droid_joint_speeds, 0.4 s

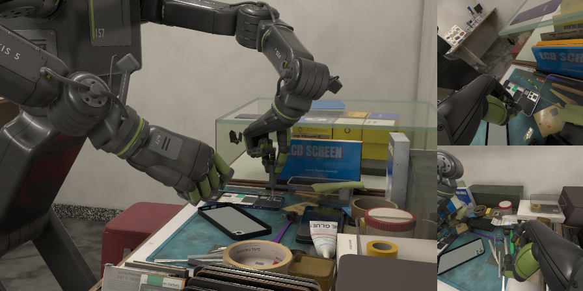R joints 107 86 -146 124 32 -6 91, 370 -243 135, 0 65 -76, 100 0 0, 16, tips 17 25 107, 17 69 108, 6 44 74, -10 40 66, -21 39 59. L joints 79 1 -106 62 -77 107 31, 419 55 94, 1 9 -100, 84 -55 -4, 2, tips 17 -34 124, 16 -56 126, 6 -45 62, -10 -44 55, -20 -38 54. Torso joints 449. Base. Camera 609 -901 349, -29 93 -21, 95 30 -1

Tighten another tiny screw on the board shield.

[0.00, 0.00, 0.00, 0.00, 0.00, 0.00, 0.00, 0.83, 0.000, 0.000, 0.000, 0.000, 0.000, 0.000, 0.000, 0.000, 0.000, 0.000, 0.000, 0.000, 0.000, 0.000, 0.000, -0.15, 0.36, 0.35, -0.16, 0.50, -0.46, 1.29, 1.00, 0.000, 0.000, 0.000, 0.000, 0.000, 0.000, 0.000, 0.000, 0.000, 0.000, 0.000, 0.000, 0.000, 0.000, 0.000, 0.000, 0.000, 0.000, 0.000]
